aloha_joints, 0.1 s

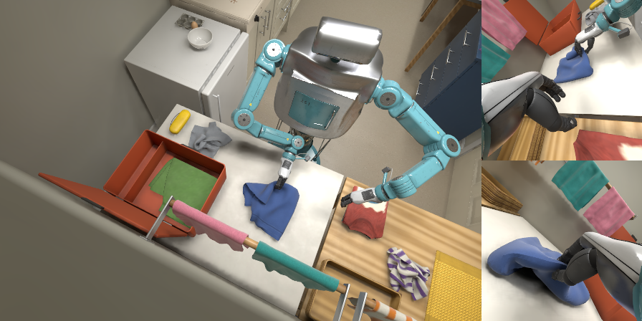R joints 67 10 -115 103 -15 -99 113, 460 2 63, 57 0 -82, 82 0 57, 3, tips 12 31 125, 21 47 125, 6 50 127. L joints 35 70 -28 114 90 -65 -25, 432 302 184, 0 0 -100, -58 82 0, 50, tips 15 -14 124, 21 -80 126, 4 -79 125. Torso joints 331. Base. Camera 918 -1 1278, -38 -17 -91, -43 90 2
[0.611, 1.225, -0.486, 1.987, 1.571, -1.138, -0.431, 0.52, 0.015, -0.014, 0.124, 0.021, -0.080, 0.126, 0.004, -0.079, 0.125, 1.164, 0.169, -2.016, 1.800, -0.253, -1.729, 1.980, 0.03, 0.012, 0.031, 0.125, 0.021, 0.047, 0.125, 0.006, 0.050, 0.127, 0.331, 0.000, 0.000, 0.000]

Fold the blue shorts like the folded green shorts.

[0.611, 1.226, -0.486, 1.987, 1.571, -1.137, -0.430, 0.52, 0.016, -0.014, 0.124, 0.021, -0.080, 0.125, 0.004, -0.079, 0.125, 1.147, 0.170, -2.016, 1.795, -0.270, -1.731, 1.979, 0.00, 0.019, 0.065, 0.111, 0.019, 0.028, 0.115, 0.005, 0.038, 0.120, 0.331, 0.000, 0.000, 0.000]
